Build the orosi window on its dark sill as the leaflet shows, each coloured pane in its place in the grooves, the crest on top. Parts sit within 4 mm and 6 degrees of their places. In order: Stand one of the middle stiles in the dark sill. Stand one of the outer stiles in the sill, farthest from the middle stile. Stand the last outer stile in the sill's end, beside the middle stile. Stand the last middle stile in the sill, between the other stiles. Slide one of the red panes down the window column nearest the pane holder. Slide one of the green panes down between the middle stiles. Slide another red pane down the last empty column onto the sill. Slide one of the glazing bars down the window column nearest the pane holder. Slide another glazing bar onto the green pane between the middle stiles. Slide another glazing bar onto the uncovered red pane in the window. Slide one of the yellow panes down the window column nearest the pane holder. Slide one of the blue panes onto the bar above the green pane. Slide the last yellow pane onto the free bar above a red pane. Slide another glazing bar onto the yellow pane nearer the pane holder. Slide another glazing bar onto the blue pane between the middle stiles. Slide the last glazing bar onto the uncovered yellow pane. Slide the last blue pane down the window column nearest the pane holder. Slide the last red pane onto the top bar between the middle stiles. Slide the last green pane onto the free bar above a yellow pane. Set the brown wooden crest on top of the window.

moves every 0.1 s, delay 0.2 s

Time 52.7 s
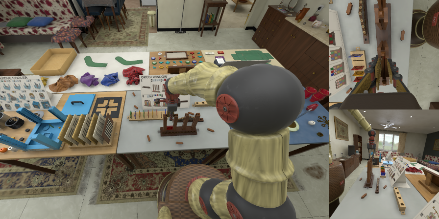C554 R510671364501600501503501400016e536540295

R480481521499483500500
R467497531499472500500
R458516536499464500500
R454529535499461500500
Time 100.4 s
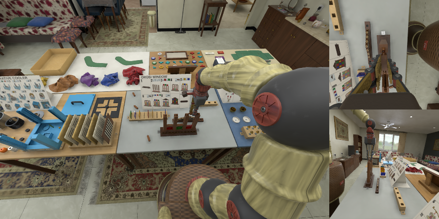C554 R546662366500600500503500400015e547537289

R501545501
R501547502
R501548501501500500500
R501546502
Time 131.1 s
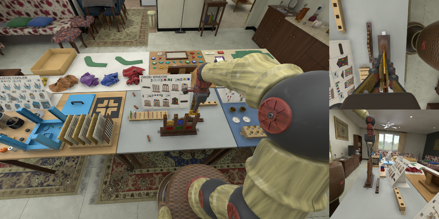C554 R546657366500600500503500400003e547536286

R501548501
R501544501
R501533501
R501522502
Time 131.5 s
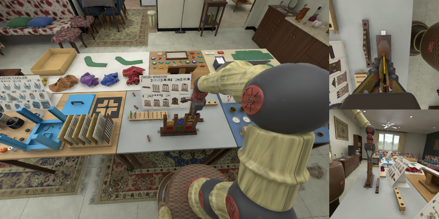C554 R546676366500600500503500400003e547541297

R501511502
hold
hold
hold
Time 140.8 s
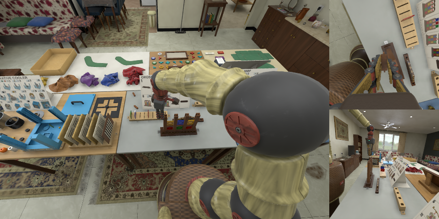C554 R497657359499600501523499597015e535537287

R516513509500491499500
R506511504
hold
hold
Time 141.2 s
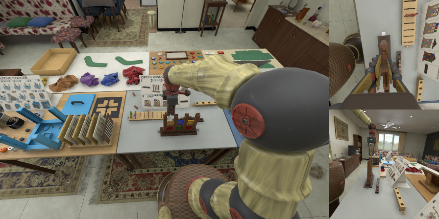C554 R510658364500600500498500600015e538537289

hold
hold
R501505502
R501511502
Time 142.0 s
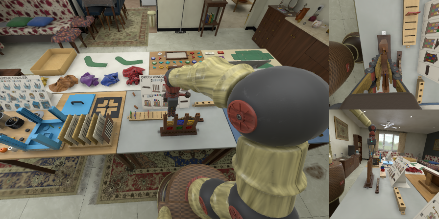C554 R510662364500600500497500600015e537538291

R501536501
R500536502
R500528502
R500519501
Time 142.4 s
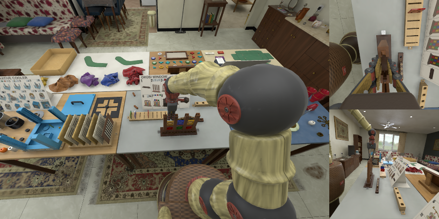C554 R510673364500600500497500600015e535541296

R501508501
hold
R501501502
hold
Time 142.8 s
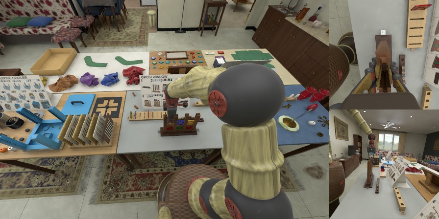C554 R510682364500600501497499600015e534544300

hold
hold
R501501501499500500513
hold
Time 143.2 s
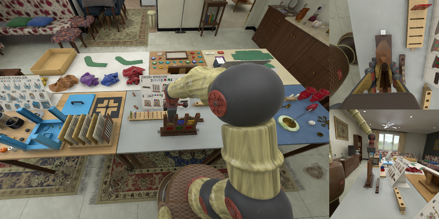C554 R510682364500600501497499600015e534544300

R500501502
R500501502
hold
hold
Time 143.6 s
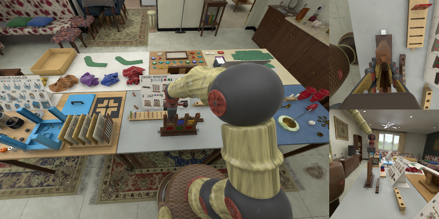C554 R510682364500600500497500600015e534544301

hold
hold
R500496502
R500488502
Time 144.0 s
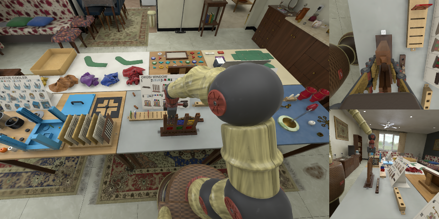C554 R510682364500600500497500600028e534544301

R501476502
R501464502
R500456502
R500456502
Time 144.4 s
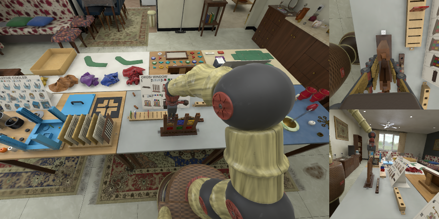C554 R511675364500600500497500600028e535542298

R493463509500502499500
R481473521500505499500
R466489533499509500500
R457507541499512500500
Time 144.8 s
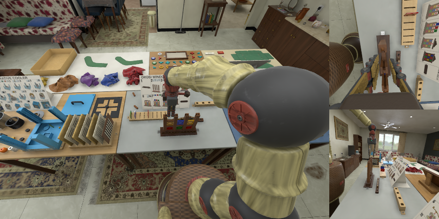C554 R508658366501600501499499600028e537537290

R452522542500514500500
R452529539500514501500
R453533536501514501500
R454534535501514501500
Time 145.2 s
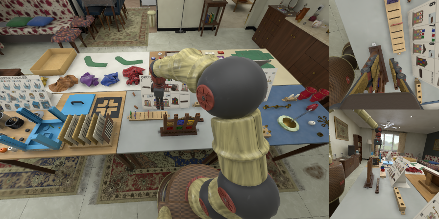C554 R492661381502600500516500599028e529543304

R453536535501514501500
R453537536501514502500
R453538536501514501500
R453538536501514501500
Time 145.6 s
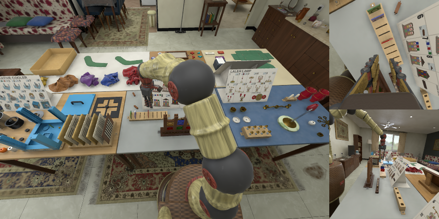C554 R474675395501600499535500594028e517555320

R454537535501514501500
R456537534501513501500
R459535533502512501500
R462536531502512501500
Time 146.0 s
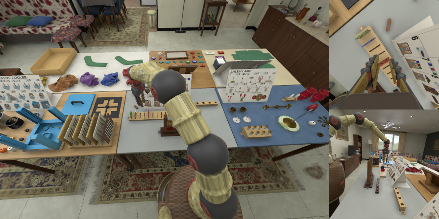C554 R456689408501600499552500585028e504573334

R467537530502511502500
R473539528501510502500
R480537523501507501500
R488531516501505501500
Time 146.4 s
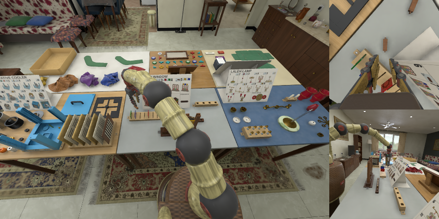C554 R442703419501600500565500576028e495594344

R494520510
hold
R500503503
hold
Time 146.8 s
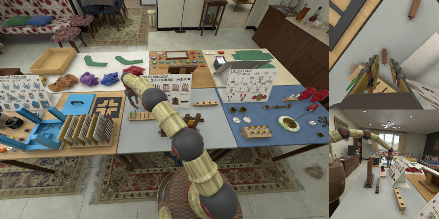C554 R438713424500600500569500572028e491608348

hold
R499511504
R499520503
R499527503
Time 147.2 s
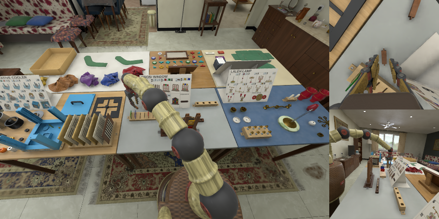C554 R438713424500600500569500572028e491608349

R499524503
R500515503
R500506502
hold
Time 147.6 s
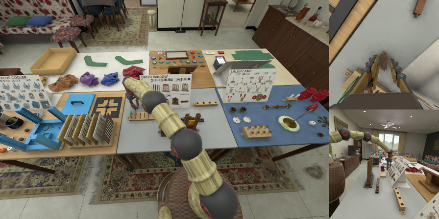C554 R438722424500600500569500572028e490614350

hold
hold
R499503503500500500472
hold
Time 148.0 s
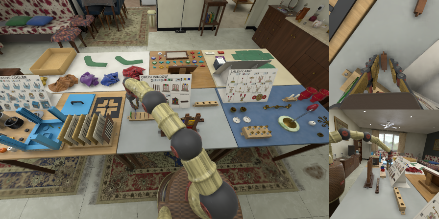C554 R438723424500600501569500572028e490614350

hold
R500501502
hold
hold
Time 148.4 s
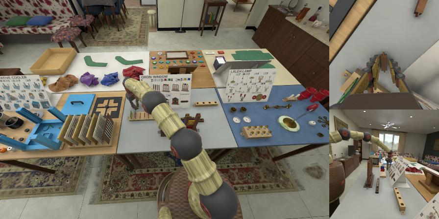C554 R438723424500600501569500572021e490614350

hold
hold
hold
hold
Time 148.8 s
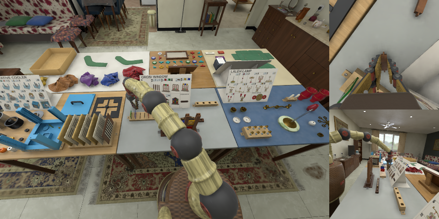C554 R438723424500600501569500572015e490614350

R500496502
R500488502
R503477497500498500500
R509467489499496500500
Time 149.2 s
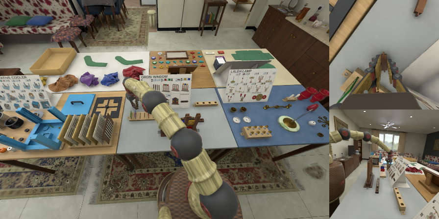C554 R438722424500600501569500572015e490613350

R518461481499494500500
R527461476499492499500
R534465475499490499500
R540468474499489499500
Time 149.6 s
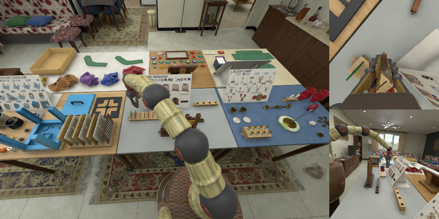C554 R443708418499600501565500576015e493599345

R545468475499489499500
R549467474498489499500
R550466474498488499500
R551467474499488499500
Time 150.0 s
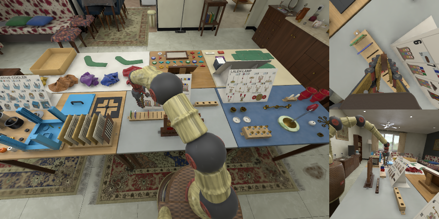C554 R459694407499600502552499585015e503578336

R551468474499488499500
R552468474499488499500
R552468474498488499500
R551468474498488499500
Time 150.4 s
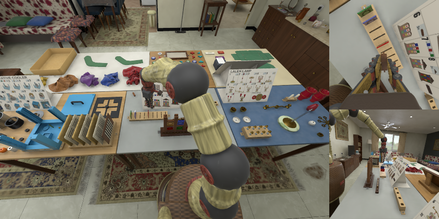C554 R478681396499600502538499593015e516560325

R551468474498488499500
R551468474499488499500
R552469473499488499500
R552471472499488499500
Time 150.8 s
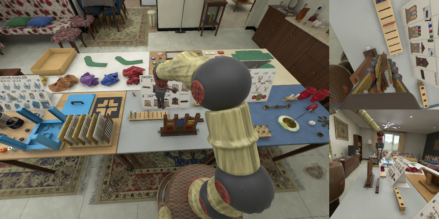C554 R498667384499600501521499598015e528547311

R552478471499488499500
R551486470499488499500
R542498474498490499500
R527508484498494499500
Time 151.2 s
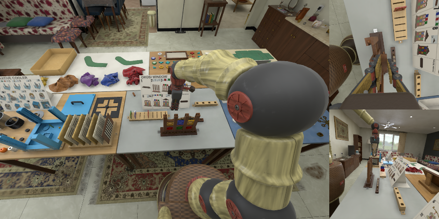C554 R519656372498600502505498600015e539538294

R513512494499497498500
hold
R501502501
hold
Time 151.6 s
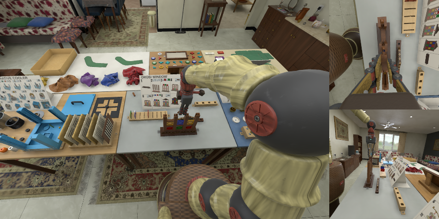C554 R528659365500600500497499600015e542537287

hold
hold
hold
R501500503
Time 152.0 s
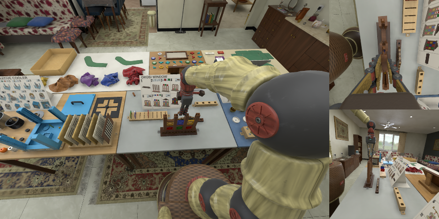C554 R528659365500600501497499600015e543536287

R501500503
R501500503
hold
hold
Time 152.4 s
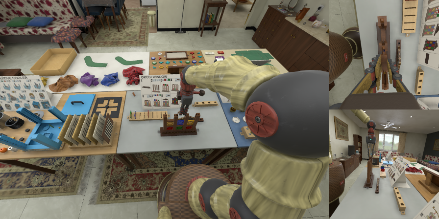C554 R528658365500600501497499600015e543536287

hold
R501505502
R501511501
R501515501
R500517502
R500523502
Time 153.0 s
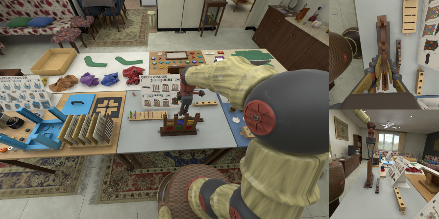C554 R528660365500600500497500600015e542537288

R501531502
R501536502
R501536502
R500528502
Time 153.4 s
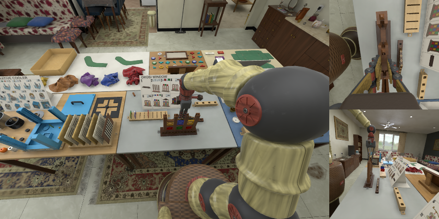C554 R528669365500600500497500600015e542539293

R501519501
R501508502
R501503501
hold
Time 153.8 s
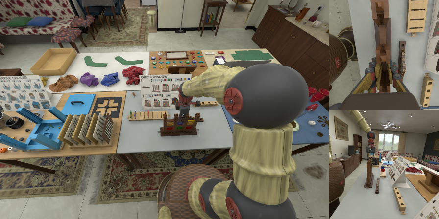C554 R528681365500600500497500600015e541543299

hold
hold
R501501502499500500513
hold
hold
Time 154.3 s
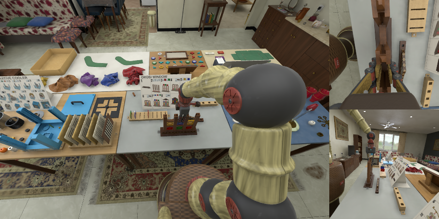C554 R528682365500600501497499600015e541543299

hold
hold
hold
hold
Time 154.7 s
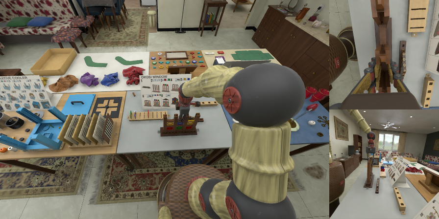C554 R528682365500600500497500600020e541543300

hold
R500497502
R500491502
R501479502
R501467502
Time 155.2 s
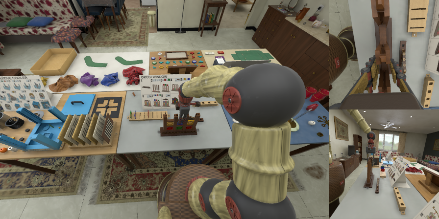C554 R528681365500600500497500600028e541543299

R501458502
R501456502
R501455502
R500455502
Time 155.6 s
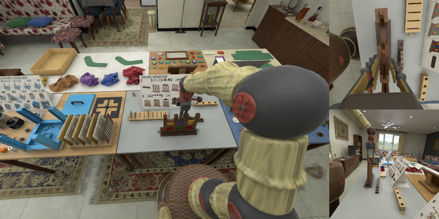C554 R528669365500600500497500600028e542539292

R500462502
R500473502
R501485502
hold
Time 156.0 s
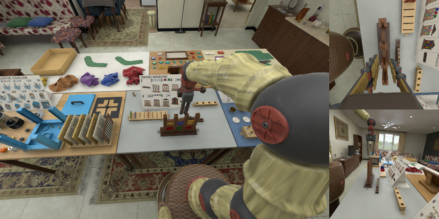C554 R528651365500600501497499600028e543535284

hold
hold
B500501499
B499505497
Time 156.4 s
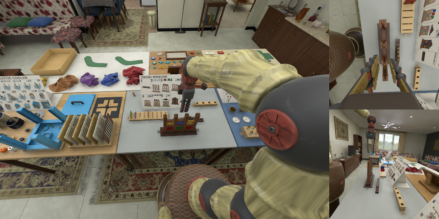C554 R528647365500600500497500600028e543534282

R500500502 B497510493
B495516489
B494522485
B493528481
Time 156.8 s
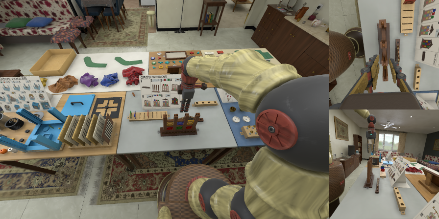C554 R528648365500600500497500600028e542534282

B491533478
B490537475
B489542472
B488546469
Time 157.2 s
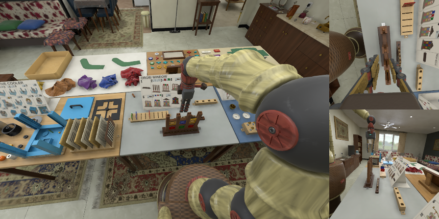C554 R528647365500600500497500600028e542534282

B487549466
B487552464
B486554463
B486556462
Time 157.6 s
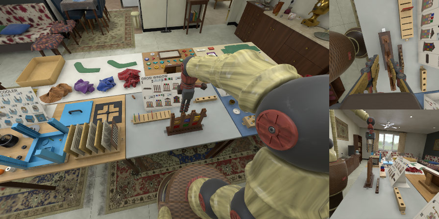C554 R528647365500600500497500600028e542534282

B486557462
B486557461
B485557461
B485556462
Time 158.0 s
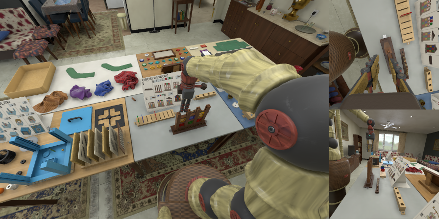C554 R528647365500600500497500600028e543534282

B486555463
B487553464
B487550466
B488547468
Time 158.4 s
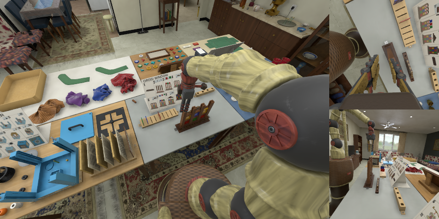C554 R528647365500600500497500600028e543534282

B489543470
B490539473
B491535477
B492530480
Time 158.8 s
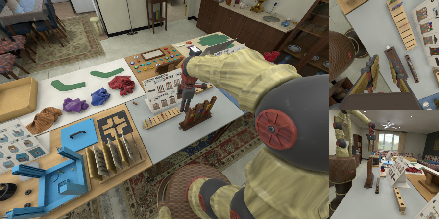C554 R528647365500600500497500600028e543534282

B493524483
B495519487
B496513491
B498507495
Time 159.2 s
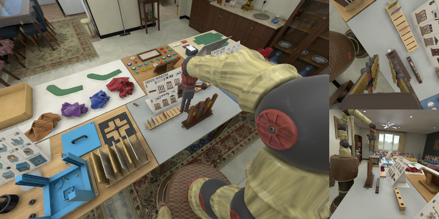C554 R529647365500600500497500600028e544534282

hold
hold
hold
hold
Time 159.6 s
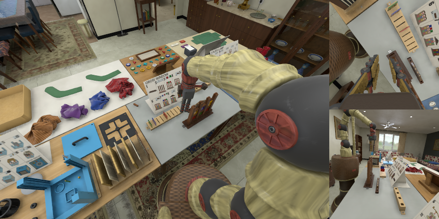C554 R529647365500600500497500600028e544534282

hold
R501505501
R502511502e505503467
R502519502e505512467
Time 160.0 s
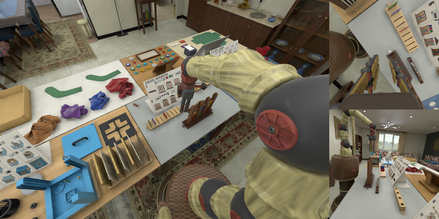C554 R528647365500600500497500600028e543534282

R501523502e505518466
R501520502e505515466
R501514502e505509466
hold
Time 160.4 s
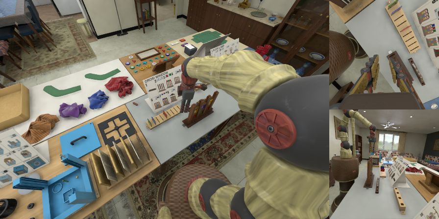C554 R528648365500600500497500600028e543535282

hold
R500500502
hold
hold
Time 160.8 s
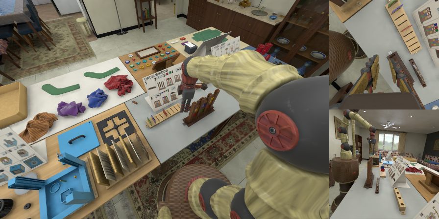C554 R528648365500600500497500600028e543534281

R494504506500501500500
R486508511500503500500
R471515520500505500500
R460521527500507500500
